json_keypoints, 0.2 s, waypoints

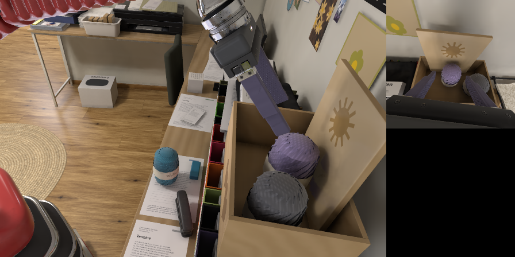R 568 -547 527, 33 -56 -76, -86 -52 1, 91. Camera 184 -693 781, 57 52 -64, 71 -70 7
{"arm": {"points": [528.7, -479.8, 617.9, 615.8, -518.3, 526.1, 520.4, -576.0, 527.5]}}

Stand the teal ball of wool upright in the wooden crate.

{"arm": {"points": [510.1, -435.5, 632.2, 605.6, -468.8, 541.8, 499.1, -537.1, 543.0]}}
